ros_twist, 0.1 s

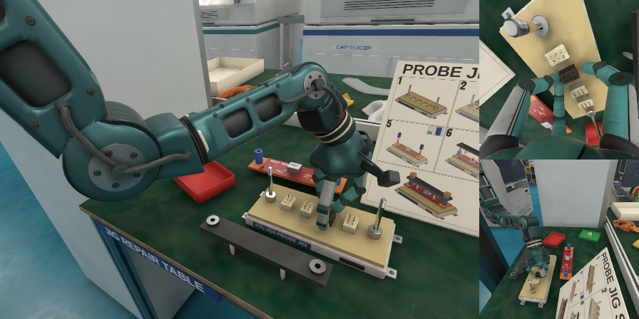R 415 -263 51, 0 0 -100, -42 91 0, 29, tips 0 -9 153, 44 25 152, -8 5 153. Base. Camera 9 -303 408, 73 42 -53, 46 -89 -8

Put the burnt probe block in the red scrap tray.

twist: {linear: {x: 0.000, y: 0.000, z: 0.000}, angular: {x: 0.00, y: 0.00, z: 0.00}}
gripper: {position: 0.029}
thumb: {thumb_x: 0.000, thumb_y: 0.000, thumb_z: 0.000}
index: {index_x: 0.000, index_y: 0.000, index_z: 0.000}
middle: {middle_x: 0.000, middle_y: 0.000, middle_z: 0.000}
cmd_vel: {linear: {x: 0.000, y: 0.000}, angular: {z: 0.00}}
